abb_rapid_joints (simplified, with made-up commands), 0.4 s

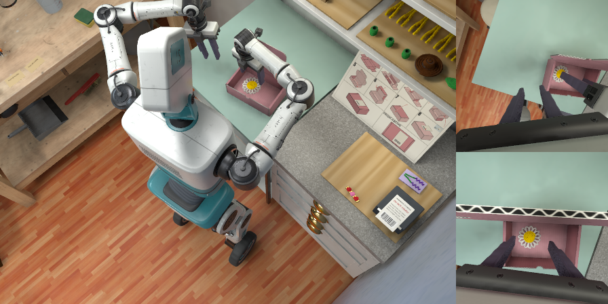R joints 95 4 -96 80 -90 84 -99, 481 43 96, 10 0 -99, -9 -100 -1, 86. L joints 107 54 -100 107 -73 83 -108, 438 208 163, 0 -18 -98, 34 -92 17, 40. Torso joints 397. Base. Camera -258 -545 1530, 26 30 -92, 58 -81 -10
T_ROB_R: MoveAbsJ [94.8,3.8,-96.0,79.7,-90.0,83.8,-98.7], v10, fine, tool0;
T_ROB_R: g_MoveTo 85.9;
T_ROB_L: MoveAbsJ [107.5,54.1,-100.0,107.5,-72.8,82.7,-107.6], v10, fine, tool0;
T_ROB_L: g_MoveTo 39.8;
Set_torso [397.4];
Set_base [0.0,0.0,0.0];

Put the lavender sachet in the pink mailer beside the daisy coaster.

T_ROB_R: MoveAbsJ [99.1,22.6,-97.8,103.4,-91.9,83.1,-74.8], v300, fine, tool0;
T_ROB_R: g_MoveTo 79.7;
T_ROB_L: MoveAbsJ [107.6,54.0,-100.0,107.4,-72.8,82.8,-107.6], v10, fine, tool0;
